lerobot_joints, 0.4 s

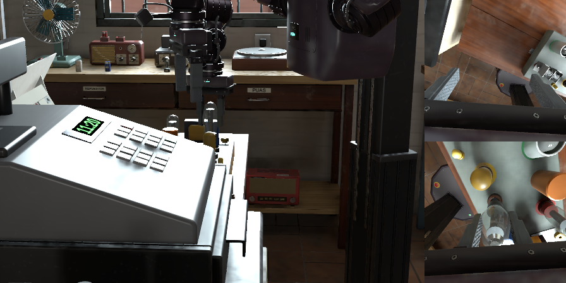R joints 114 25 -117 126 -64 8 134, 348 -74 158, -1 0 -100, 80 -59 -1, 40. L joints -35 143 34 96 -70 38 134, 508 300 314, 0 0 -100, -2 -100 0, 110. Torso joints 807. Base. Camera 852 1579 561, -28 -92 -26, -96 29 0
{"right_j1.pos": 113.6, "right_j2.pos": 25.3, "right_j3.pos": -117.0, "right_j4.pos": 125.6, "right_j5.pos": -64.3, "right_j6.pos": 8.2, "right_j7.pos": 133.5, "right_grip.pos": 37, "left_j1.pos": -35.2, "left_j2.pos": 142.5, "left_j3.pos": 33.9, "left_j4.pos": 96.1, "left_j5.pos": -69.8, "left_j6.pos": 38.3, "left_j7.pos": 133.5, "left_grip.pos": 100, "t1.pos": 806.9, "forward.pos": 0.0, "left.pos": 0.0, "turn_left.pos": 0.0}

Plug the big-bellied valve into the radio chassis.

{"right_j1.pos": 112.2, "right_j2.pos": 25.0, "right_j3.pos": -118.0, "right_j4.pos": 125.2, "right_j5.pos": -63.7, "right_j6.pos": 6.5, "right_j7.pos": 133.1, "right_grip.pos": 26, "left_j1.pos": -35.2, "left_j2.pos": 142.5, "left_j3.pos": 33.9, "left_j4.pos": 96.2, "left_j5.pos": -69.8, "left_j6.pos": 38.3, "left_j7.pos": 133.6, "left_grip.pos": 100, "t1.pos": 806.9, "forward.pos": 0.0, "left.pos": 0.0, "turn_left.pos": 0.0}
